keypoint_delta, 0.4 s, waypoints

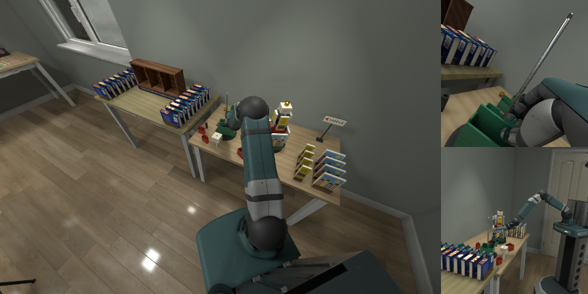R 41 699 803, -20 91 36, 15 -33 93, 6, tips 15 36 124, 21 57 125, 4 56 125. Base. Head -19 50. Camera 873, 0 77 64, 100 0 0

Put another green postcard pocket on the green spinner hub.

R492552497500499504498503493t500511496i500494498m500496499 B500500500 E500500
